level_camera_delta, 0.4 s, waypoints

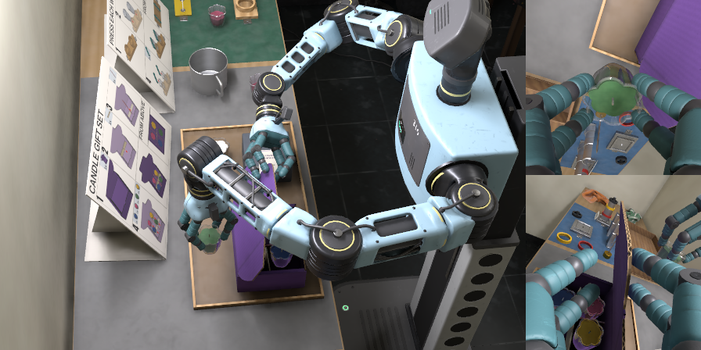R 51 1424 1128, 2 17 -99, -88 -47 -9, 25, tips 18 -21 131, 19 21 131, -19 21 131, -19 -21 131. L -76 1424 965, 5 99 -10, 88 0 47, 31, tips 19 23 131, 19 -24 131, -19 -27 131, -19 25 131. Base. Camera 1663, 2 79 62, 100 -2 0

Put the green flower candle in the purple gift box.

R467487496503501477498t500499500i500499500r500500500 L545442464500551499486t500488497i500518494m500521494r500482494 B500500500
